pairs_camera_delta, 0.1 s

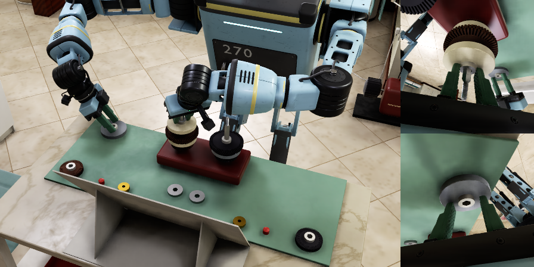R -273 -31 1459, 49 66 56, 2 -65 76, 40. L -51 -44 1289, -20 35 91, -92 25 -30, 24. Camera 1819, 0 -76 -65

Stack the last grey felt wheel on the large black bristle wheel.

R: position x=+0 y=+1 z=+1 | L: position x=+0 y=+7 z=+4 rotation rx=-0.5 ry=-0.4 rz=-0.3 grip=-24
